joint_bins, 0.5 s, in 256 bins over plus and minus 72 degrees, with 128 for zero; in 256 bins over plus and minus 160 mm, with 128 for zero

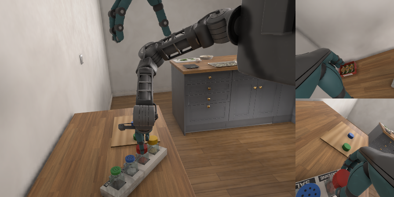R joints 59 55 -97 109 -125 103 -8, 373 -333 102, 0 0 -100, -34 -94 0, 42, tips 15 18 125, 24 75 125, 7 75 125, -10 40 66. L joints 111 14 -78 102 77 -101 85, 455 -59 573, 0 0 -100, -100 0 0, 96, tips 15 12 123, 21 -106 124, 4 -106 125, -13 -107 122. Torso joints 572. Base. Camera 639 349 591, -39 -85 -35, -90 43 -6

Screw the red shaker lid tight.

128 128 128 128 128 128 128 64 130 144 122 127 117 125 128 118 125 128 128 125 128 128 128 128 128 128 128 255 128 128 128 128 128 128 128 128 128 128 128 128 128 128 128 128
